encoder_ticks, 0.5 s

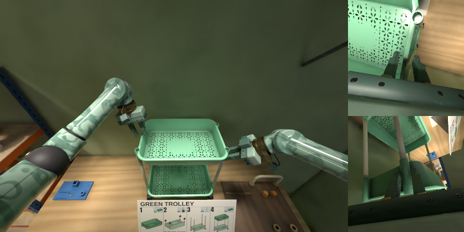R joints 42 64 -58 105 111 -54 -29, 439 -225 1216, 27 65 -71, -92 39 1, 23. L joints 59 20 -41 74 117 -138 89, 514 149 1268, -10 -24 -96, 2 97 -25, 30. Torso joints 637. Base. Head 0 38. Camera 99 0 1688, 79 0 -61, 0 -100 0
2526,2773,1388,3248,3315,1430,1723,23,2719,2274,1579,2885,3375,477,3055,30,637,0,0,2048,2049,2478

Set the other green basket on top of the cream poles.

2526,2773,1387,3248,3314,1430,1724,0,2563,2308,1791,3072,3258,552,2753,30,637,0,0,2048,2048,2479
